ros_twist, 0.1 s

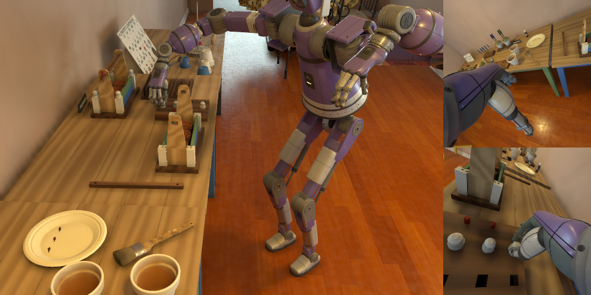R 488 -437 858, -8 12 -99, 83 56 0, 13, tips 18 36 125, 23 64 125, 3 64 124, -13 74 122. L 342 442 1192, 0 0 -100, -100 0 0, 96, tips 15 12 123, 21 -106 124, 4 -106 125, -13 -107 122. Base. Camera 1213 1106 1663, -48 -70 -53, -83 55 1

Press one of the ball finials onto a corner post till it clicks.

right_twist: {linear: {x: 0.000, y: 0.000, z: 0.000}, angular: {x: 0.00, y: 0.00, z: 0.00}}
right_gripper: {position: 0.000}
right_thumb: {thumb_x: -0.012, thumb_y: 0.007, thumb_z: 0.001}
right_index: {index_x: 0.000, index_y: 0.000, index_z: 0.000}
right_middle: {middle_x: 0.000, middle_y: 0.000, middle_z: 0.000}
right_ring: {ring_x: 0.000, ring_y: 0.000, ring_z: 0.000}
left_twist: {linear: {x: 0.000, y: 0.000, z: 0.000}, angular: {x: 0.00, y: 0.00, z: 0.00}}
left_gripper: {position: 0.096}
left_thumb: {thumb_x: 0.000, thumb_y: 0.000, thumb_z: 0.000}
left_index: {index_x: 0.000, index_y: 0.000, index_z: 0.000}
left_middle: {middle_x: 0.000, middle_y: 0.000, middle_z: 0.000}
left_ring: {ring_x: 0.000, ring_y: 0.000, ring_z: 0.000}
cmd_vel: {linear: {x: 0.000, y: 0.000}, angular: {z: 0.00}}
